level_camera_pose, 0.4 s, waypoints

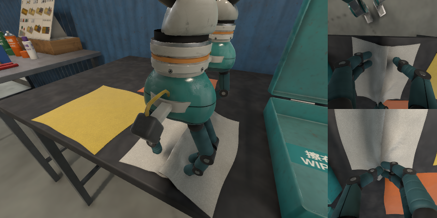R 105 189 311, 0 100 1, -89 -1 46, 0, tips 0 -6 142, 12 5 144, -12 3 145. L 17 195 149, 0 100 0, -88 0 47, 46, tips 0 32 145, 12 -31 146, -12 -31 147. Base. Head 0 34. Camera 240, 0 57 82, 100 0 0
R526547328500600501411499546000t500500500i500500500m500500500 L504549287500600500412500547046t500500500i500500500m500500500 B500500500 E500500

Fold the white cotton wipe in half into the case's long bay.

R526542328500600500411500547000t500521488i500484492m500480489 L504549287500600501412500547046
